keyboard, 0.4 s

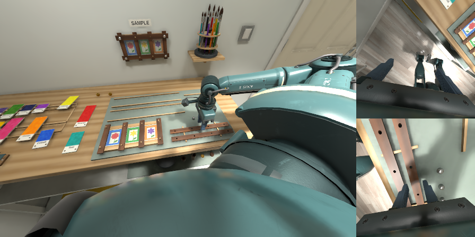R 113 444 364, 0 100 0, -17 0 98, 37. L -387 221 -9, 0 100 0, 76 0 64, 110. Base. Head -40 48. Camera 1349, 0 74 67, 100 0 0

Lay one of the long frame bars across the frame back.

R> a3 f7 s2 x7
